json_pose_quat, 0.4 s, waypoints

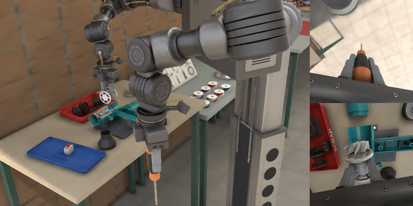R 381 -407 148, 1 -1 -100, -60 80 -1, 27. L 470 319 273, -1 -1 -100, 19 98 -1, 29. Base. Camera 739 986 791, -35 -83 -44, -91 40 -4
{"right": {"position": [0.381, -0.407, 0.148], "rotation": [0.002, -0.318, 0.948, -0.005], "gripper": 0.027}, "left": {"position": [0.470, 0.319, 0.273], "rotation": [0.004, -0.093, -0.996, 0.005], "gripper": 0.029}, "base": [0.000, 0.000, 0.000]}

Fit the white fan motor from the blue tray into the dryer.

{"right": {"position": [0.371, -0.410, 0.143], "rotation": [-0.002, -0.256, 0.967, 0.004], "gripper": 0.000}, "left": {"position": [0.470, 0.320, 0.273], "rotation": [0.004, -0.093, -0.996, 0.004], "gripper": 0.000}, "base": [0.000, 0.000, 0.002]}
